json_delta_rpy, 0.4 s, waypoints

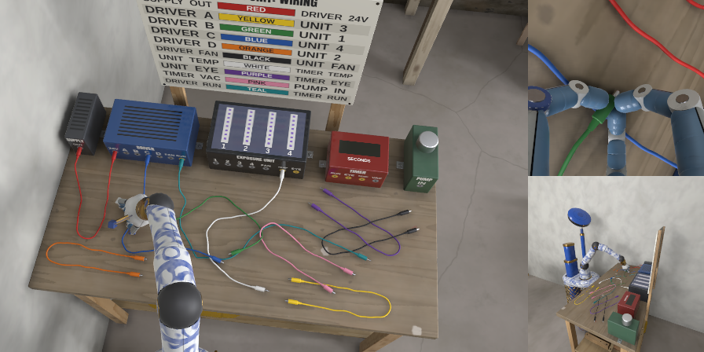R 564 260 9, 19 54 -82, 96 7 27, 7, tips 0 -16 132, 6 4 133, -9 6 133. Base. Camera 62 -194 1478, 41 5 -91, 12 -99 0

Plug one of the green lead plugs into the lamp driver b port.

{"arm": {"position": {"x": 2.3, "y": 3.0, "z": 5.8}, "rotation": {"roll": 0.0, "pitch": -0.3, "yaw": 0.0}, "grip": 0.00, "thumb": {"thumb_x": 0.0, "thumb_y": 6.6, "thumb_z": -3.1}, "index": {"index_x": -6.8, "index_y": -4.0, "index_z": -5.8}, "middle": {"middle_x": 7.2, "middle_y": -5.4, "middle_z": -6.0}}, "base": {"forward": 0.1, "left": 0.0, "turn_left": 0.0}}
